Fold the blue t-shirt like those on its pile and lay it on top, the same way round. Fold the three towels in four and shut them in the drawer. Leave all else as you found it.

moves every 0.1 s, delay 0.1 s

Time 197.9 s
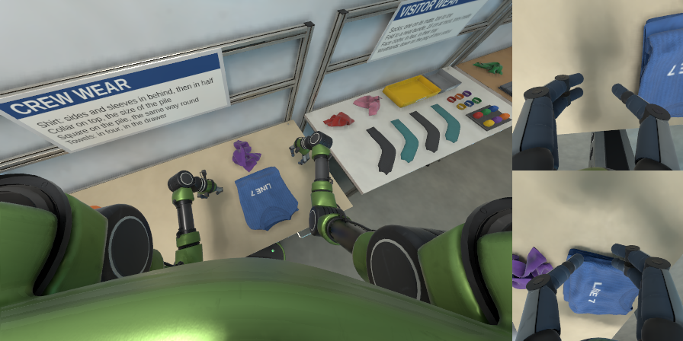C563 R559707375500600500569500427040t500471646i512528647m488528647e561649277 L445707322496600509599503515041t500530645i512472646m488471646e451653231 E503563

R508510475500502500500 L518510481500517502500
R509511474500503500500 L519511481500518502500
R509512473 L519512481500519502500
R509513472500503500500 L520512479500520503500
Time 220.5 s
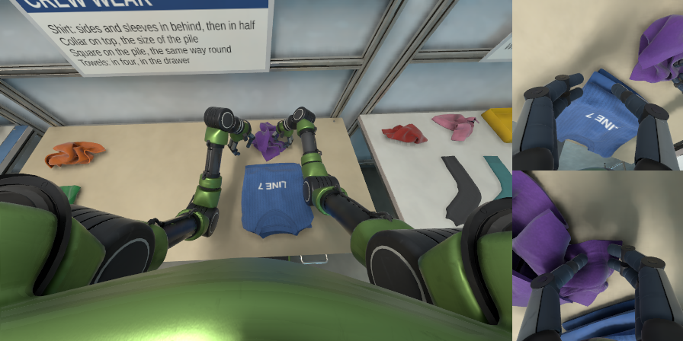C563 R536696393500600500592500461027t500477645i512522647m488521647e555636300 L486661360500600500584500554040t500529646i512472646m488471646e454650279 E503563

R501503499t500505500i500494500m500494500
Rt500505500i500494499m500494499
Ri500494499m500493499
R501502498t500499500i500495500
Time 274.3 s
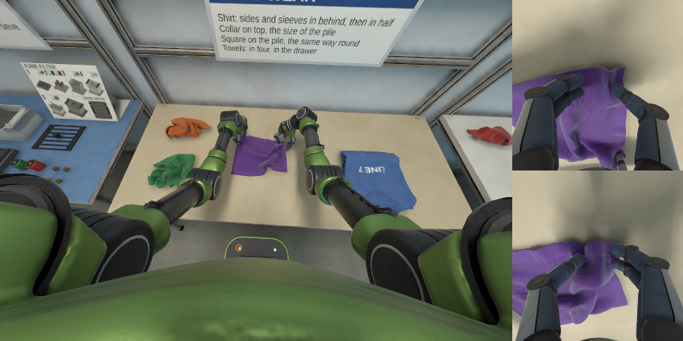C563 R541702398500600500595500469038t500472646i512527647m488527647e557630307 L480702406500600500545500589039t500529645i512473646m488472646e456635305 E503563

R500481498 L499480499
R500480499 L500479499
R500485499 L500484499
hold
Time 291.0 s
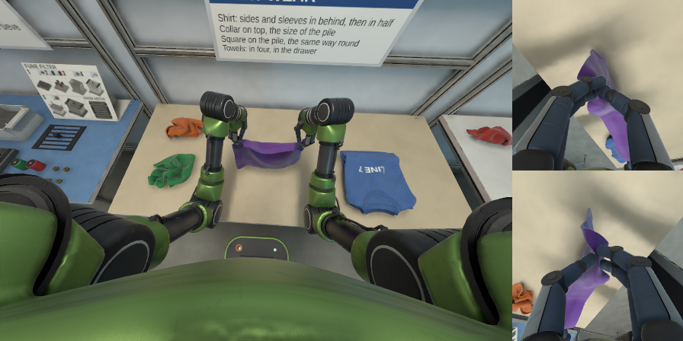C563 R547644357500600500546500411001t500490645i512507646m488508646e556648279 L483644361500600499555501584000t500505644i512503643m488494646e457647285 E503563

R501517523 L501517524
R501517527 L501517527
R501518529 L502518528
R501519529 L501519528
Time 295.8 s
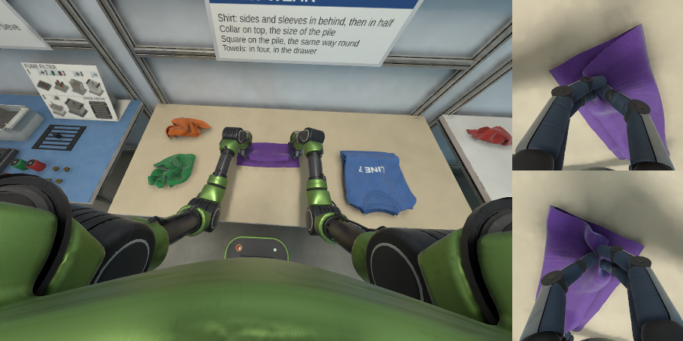C563 R552702380500600500546500411001t500490645i512507646m488508646e558649277 L486703381500600499555500584000t500505644i512503643m488494646e455648282 E503563

hold
hold
hold
hold
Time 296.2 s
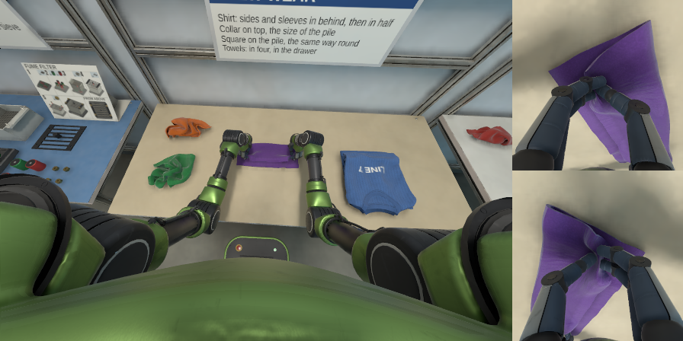C563 R552705378500600500546500411001t500490645i512507646m488508646e558649276 L486705379500600499555500584000t500505644i512503643m488494646e455649281 E503563

R500494499 L499494499
R500488499 L499488499
R500483498 L500483499
R499481498 L500482499
R499485497 L500485498
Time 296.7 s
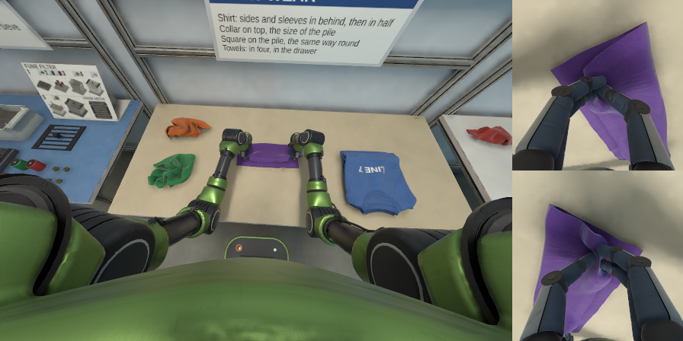C563 R552702378500600500546500411001t500490645i512507646m488508646e558649276 L486702379500600499555501584000t500505644i512503643m488494646e455649281 E503563

R499490496 L499490497
R499495492 L499495493
R499498488 L498498489
R498501485 L498501487
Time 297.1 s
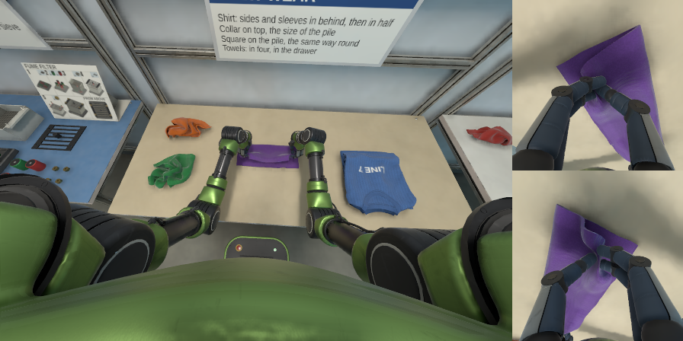C563 R552698377500600500546500411001t500490645i512507646m488508646e558649275 L486698378500600499555501584000t500505644i512503643m488494646e454649280 E503563

R498504485 L498503487
R498508487 L498508489
R499512490 L498512491
R499515492 L499515493
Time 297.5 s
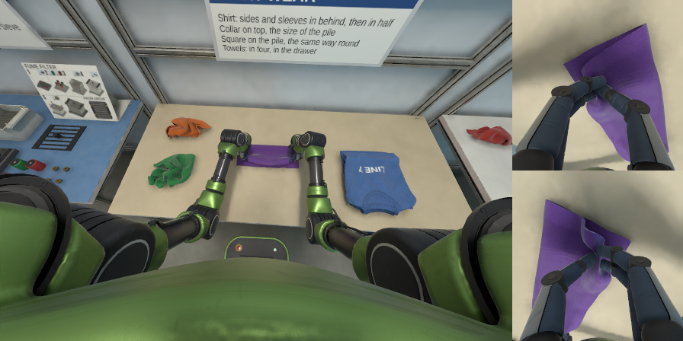C563 R552700373500600500546500411001t500490645i512507646m488508646e557651271 L485700375500600499555501584000t500505644i512503643m488494646e454650277 E503563

R499516494 L499516495
R499511496 L500512496
hold
hold
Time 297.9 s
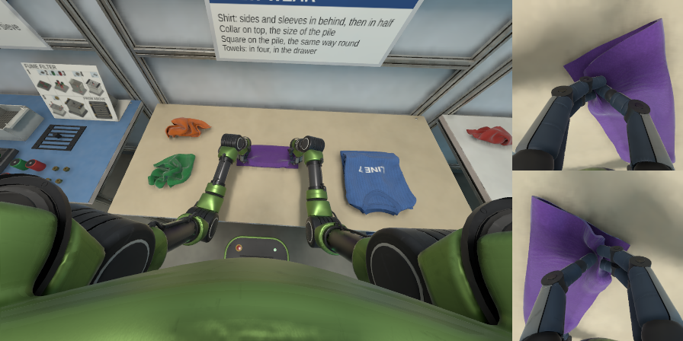C563 R552704371500600500546500411001t500490645i512507646m488508646e557652269 L485704373500600499555501584000t500505644i512503643m488494646e453651275 E503563

hold
R500500499
L499500499
R500500498t500529482i500478488m500479489 L499500498t500474482i500514491m500523487
Rt500512492i500494495m500494496 Lt500492493i500497498m500506495
R501500497t500490500i500513500m500512501 L498500497t500515501i500477503m500487500
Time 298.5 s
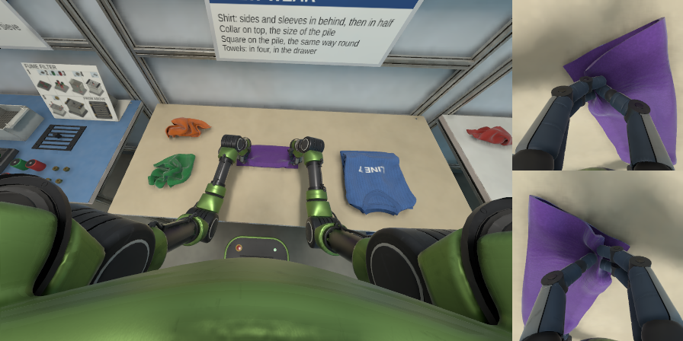C563 R552705371500600500546500411001t500490645i512508646m488508646e557652268 L485705373500600499555500584000t500505644i512503643m488493646e453651275 E503563

R501500497t500482501i500519501m500519501 L498500497t500523502i500478503m500480501
R502499496t500480501i500521501m500520501 L498499497t500526503i500472503m500478501
Rt500485501i500512501m500512501 L498499497t500521501i500476501m500487500
R501499496t500495500i500504500m500504500 L498499497t500514500i500483501m500495500
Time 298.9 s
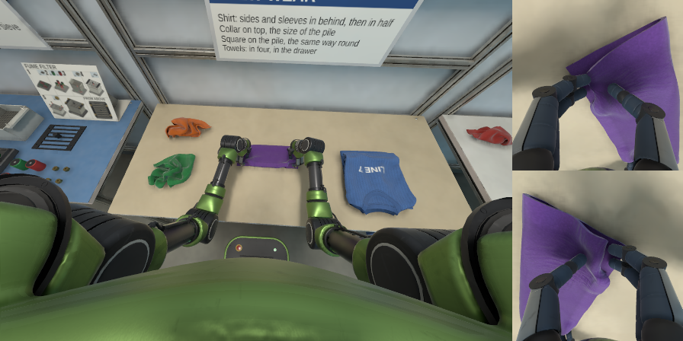C563 R552705370500600500546500411036t500473645i512526646m488526646e557652268 L485705372500600499555501584034t500527645i512478646m488474646e453651274 E503563

R501499496t500501500 L498499497i500497500
L498499497i500504500m500501500
R501499497 L498499496t500500501m500501500
R501499497 Lt500498500i500504500
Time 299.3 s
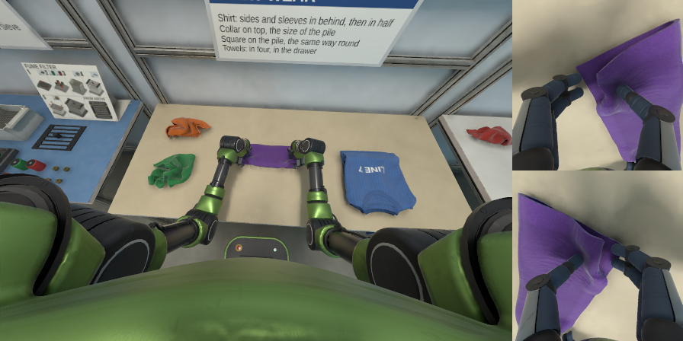C563 R552705369500600500546500411039t500471645i512528647m488528646e557652267 L484705371500600499555501584048t500537645i512470646m488472646e453652273 E503563

R502499496 L498500496t500496500
L498500496t500495500
R501499496 L498500496t500495500
R501496497 L498496497t500495500
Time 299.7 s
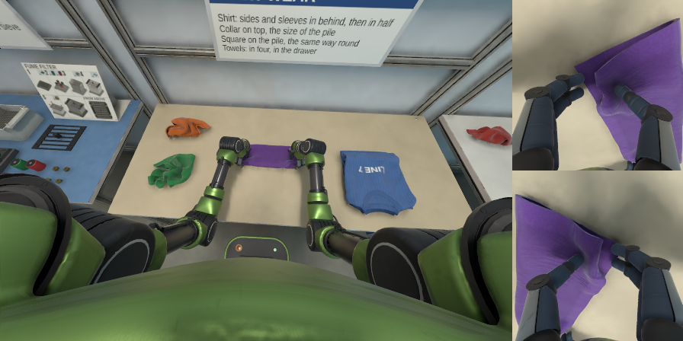C563 R553705368500600500546500411039t500471645i512528647m488528646e557652266 L483705370500600499555500584043t500533645i512473646m488473646e452652272 E503563

R501490497 L499490498t500495500
R500484498 L499483499
R500478499 L500478499t500498500
R500475500 L500475499
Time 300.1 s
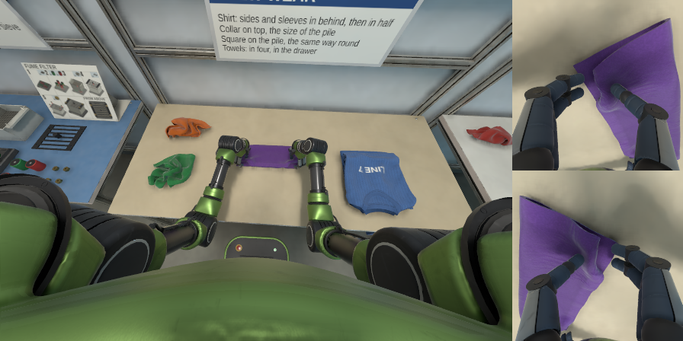C563 R553702367500600500546500411039t500472645i512528647m488528646e558652265 L483703370500600499555500584038t500528645i512473646m488473646e452652272 E503563

R500473500 L500473500t500501500
R499474499 L500474500
R499476499 L500477499
R499482499 L500482499
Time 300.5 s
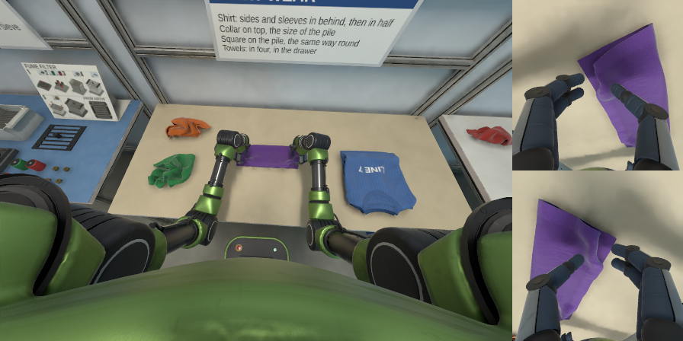C563 R553693368500600500546500411039t500472645i512528647m488528646e558652266 L483693370500600500555500584038t500528645i512473646m488473646e452652273 E503563

hold
R500495499
L500498499
hold
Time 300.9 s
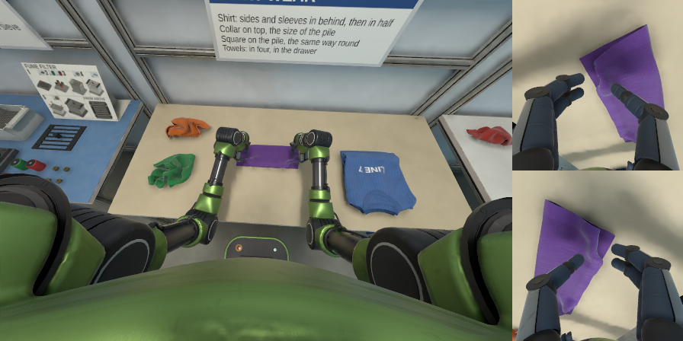C563 R553690368500600500546500411039t500472645i512528647m488528646e558652267 L483690370500600499555501584038t500528645i512473646m488473646e452652273 E503563

hold
R497496498501497499500 L486497500501499500500
R494494497501493498500 L472495501501499501500
R492491496502490497500 L459493501502499501500
R491489495502488497500 L454491499502499501500
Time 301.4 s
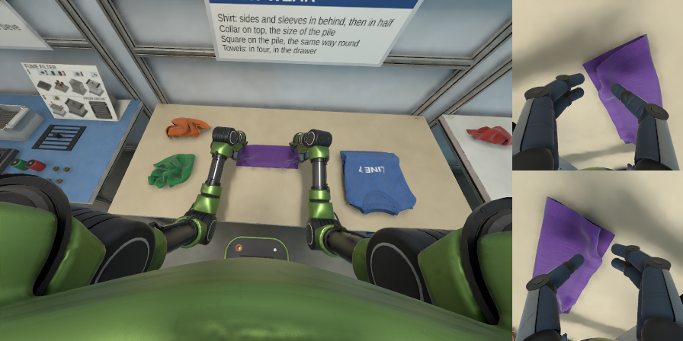C563 R552689367501600501550500413039t500472645i512528647m488528646e557652267 L478689370500600500554500584038t500528645i512473646m488473646e451652273 E503563

R490488495503486497500 L450490498503498501500
R490487495503485497500 L448489497503498502500
R489487495504484497500 L445489494503498502500
R488486495504483496500 L443488492503499502500
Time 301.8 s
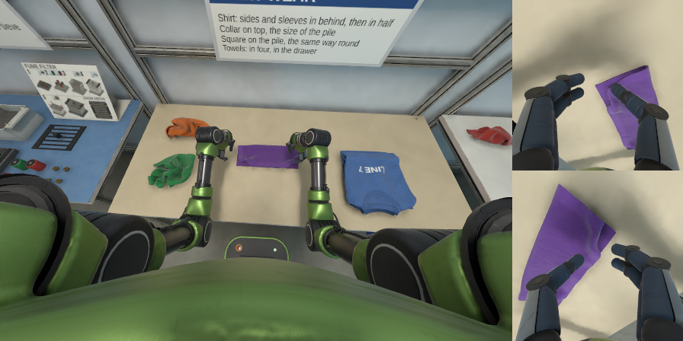C563 R549685366504600504563501422039t500472645i512528647m488528646e557652266 L462686370498600503552498585038t500528645i512473646m488473646e448652270 E503563

R487485495504482496500 L441487490504499502500
R487484495505482496500 L440487487504498503500
R486484495505481497500 L439487484505498503500
R485484494506480497500 L439486481505498504500
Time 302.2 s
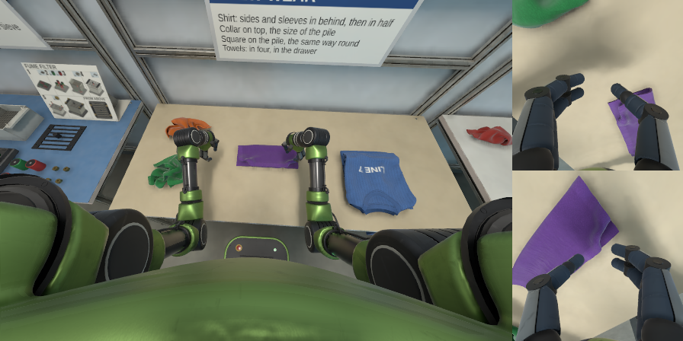C563 R545680365507599511577501437039t500472645i512528647m488528646e556652266 L442682367496600508551495586038t500528645i512473646m488473646e445653266 E503563

R485484494506479497500 L439485479505498504500
R484483494507479497500 L440485476505498505500
R483483494507479497500 L441485473506498505500
R482483494508478496500 L443485470506499505500
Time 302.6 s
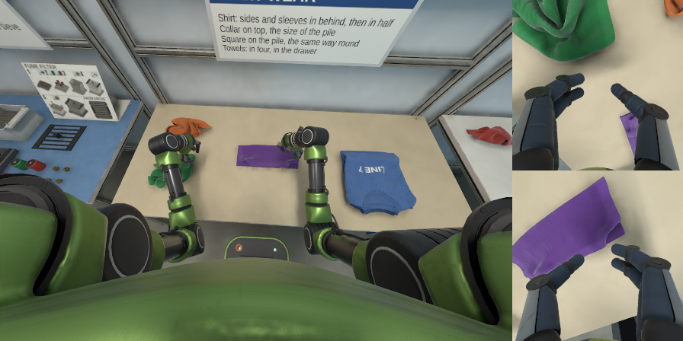C563 R540675363507598520590502457039t500472645i512528647m488528646e556653265 L422677361492599514549492587038t500528645i512473646m488473646e443654261 E503563

R482483493508478497500 L445485468506499506500
R482483493508478497500 L448484466506498506500
R481484492509478497500 L451485464506498507500
R481484493509478497500 L453485464506498507500
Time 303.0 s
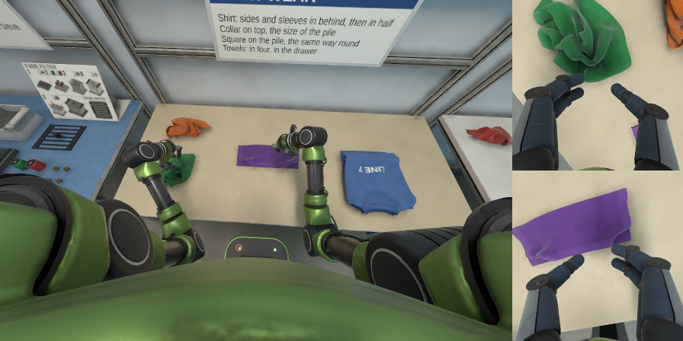C563 R534669362505595530598501481039t500472645i512528647m488528646e555653264 L403672351486597521548489587038t500528645i512473646m488473646e443655256 E503563

R481484492509478498500 L457486462505498508500
R481484492509479498500 L460485462505498508500
R481485491509479498500 L464486462505498508500
R481486491509480499500 L467486462505498508500
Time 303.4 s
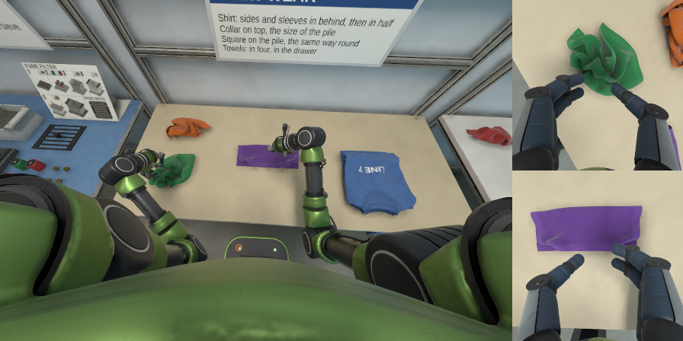C563 R527664360499591541600499506039t500472645i512528647m488528646e555653262 L389668339477594527548487587038t500528645i512473646m488473646e445655251 E503563

R482486490509480499500 L470486463505499508500
R482486490509481499500 L473486464505499509500
R483487490509482499500 L476487465504498509500
R483487490509483500500 L479488467504498508500
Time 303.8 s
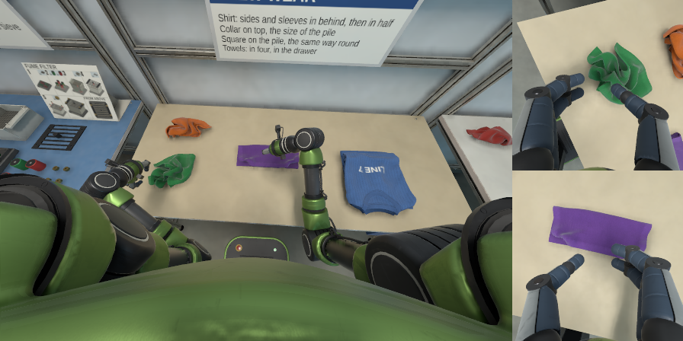C563 R521660357490587549596496528039t500472645i512528647m488528646e554653261 L379663327469589532548486587038t500528645i512473646m488473646e448655248 E503563

R485488490508484500500 L482488469503498508500
R485488490508485500500 L485488470503499508500
R486490490508486500500 L487489472503499507500
R488491490507487500500 L489490475502499507500
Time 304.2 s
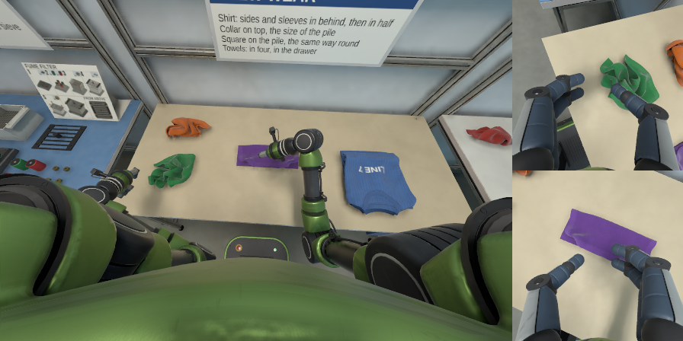C563 R515656354481582554589492544039t500472645i512528647m488528646e554654260 L372659317460585535548487587038t500528645i512473646m488473646e453655246 E503563

R492493493505491500500 L493493482
R496496496
hold
L500499499
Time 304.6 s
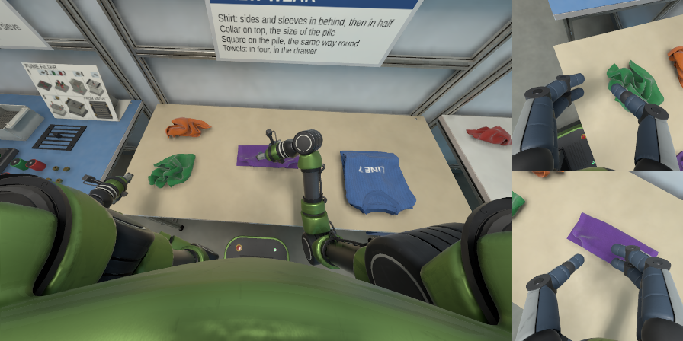C563 R512654353475579557585489552039t500472645i512528647m488528646e554654259 L370657312456582536548488587038t500528645i512473646m488473646e455655246 E503563

hold
hold
B501499497
B504497487
B508495473
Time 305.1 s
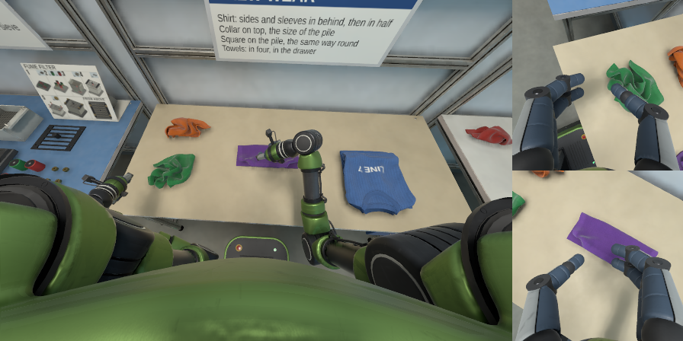C563 R512654353475579557585489552039t500472645i512528647m488528646e554654259 L370657312456582536548488587038t500528645i512473646m488473646e455655246 E503563

B512492460
B516489448
B519487439
B520485432
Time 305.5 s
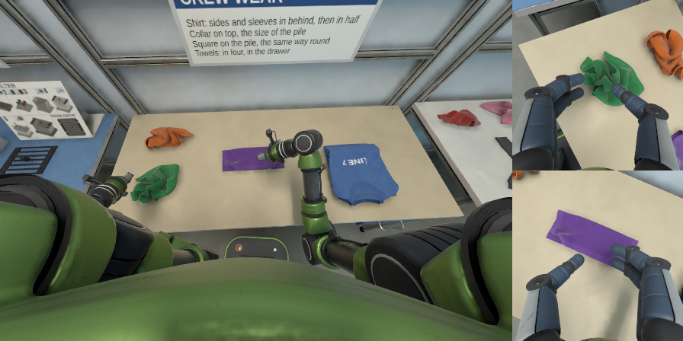C563 R513654353475579557585489552039t500472645i512528647m488528646e553654259 L370657312456582536548488587038t500528645i512473646m488473646e455655244 E503563

B521484429
B521484428
B520485429
B519486434
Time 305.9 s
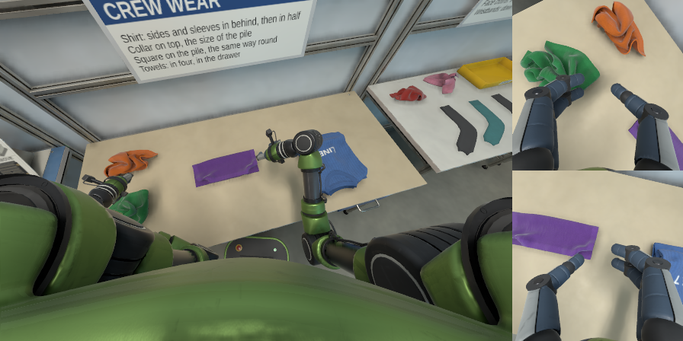C563 R512654352475579556585489552039t500472645i512528647m488528646e552654258 L370657312456582535548488587038t500528645i512473646m488473646e454654243 E503563

B517488442
B514490452
B511493463
L500499498501500500500 B507495477
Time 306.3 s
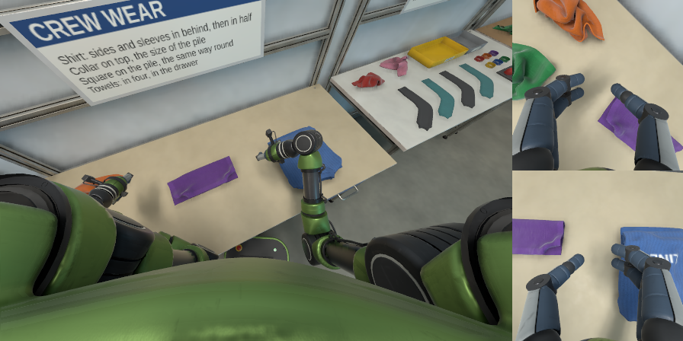C563 R512654352475579556585489552039t500472645i512528647m488528646e553654258 L369657311456582535548488587038t500528645i512473646m488473646e454654244 E503563

B503498490
L499500498
hold
hold
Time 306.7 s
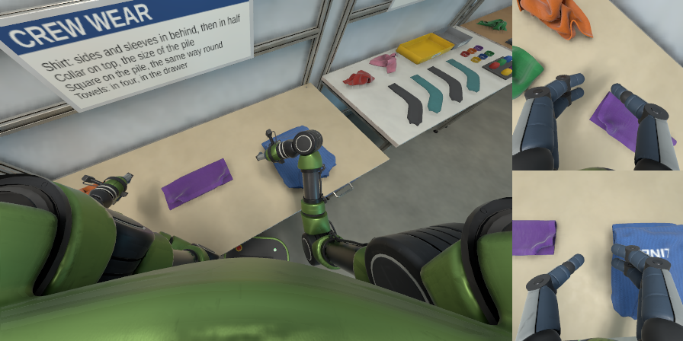C563 R512654352475579557585489552039t500472645i512528647m488528646e554654258 L370657311456582536547488587038t500528645i512473646m488473646e455654245 E503563

hold
hold
hold
hold
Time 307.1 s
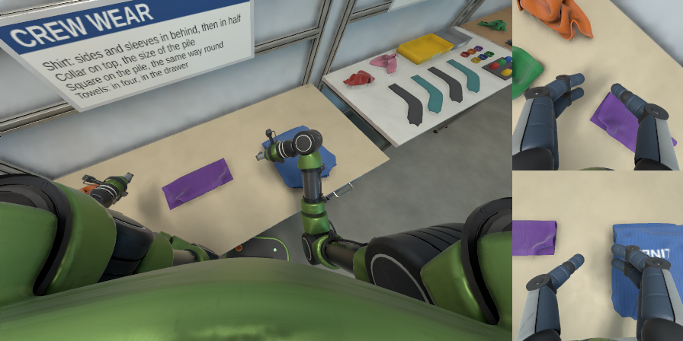C563 R512654353475579556585489552039t500472645i512528647m488528646e554654259 L370657312456582536547488587038t500528645i512473646m488473646e455654245 E503563

hold
hold
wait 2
R501502499 L501501499
R501508499e500509500 L501508499e500509500
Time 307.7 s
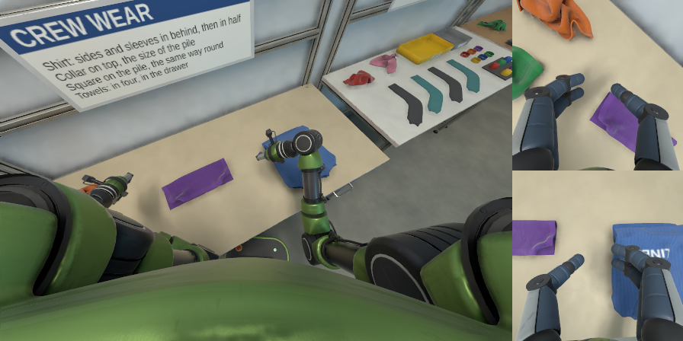C563 R512654353475579556585489552039t500472645i512528647m488528646e554654259 L370657312456582536547487587038t500528645i512473646m488473646e455654246 E503563

R501517499e500518500 L500517499e500518500
R500526499e500525499 L500526499e501525500
R500531499e500527498 L500531499e502527499
R500531499e500528498 L501531499e502527499
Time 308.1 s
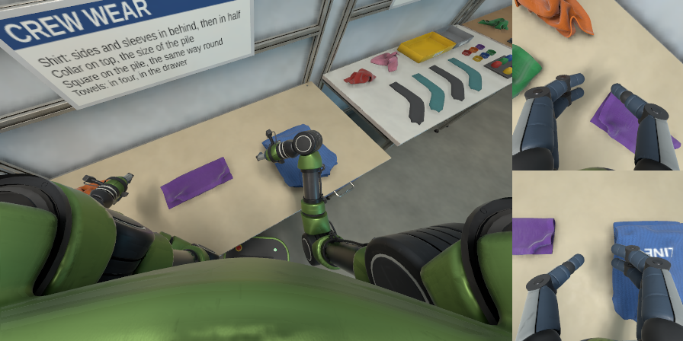C563 R512654353475579557585489552039t500472645i512528647m488528646e554654258 L370658312456582536548487587038t500528645i512473646m488473646e456654246 E503563

R501528499e500528499 L501528499e501528500
R501522499e499527503 L501522499e498528501
Re499520504 L500513499e497521501
hold
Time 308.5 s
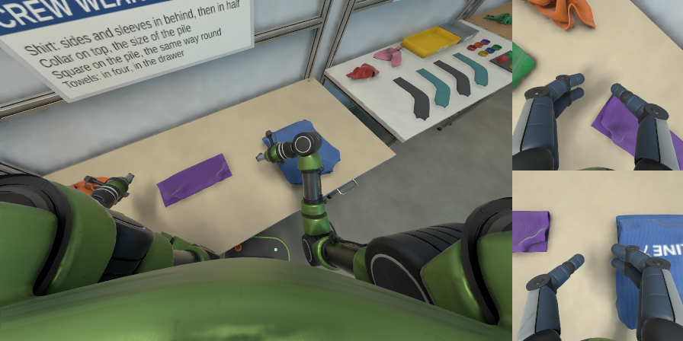C563 R512655353475579556585489552039t500472645i512528647m488528646e554654258 L370658312456582536548487587038t500528645i512473646m488473646e456654245 E503563

R500501499 L500501499
hold
hold
E493500
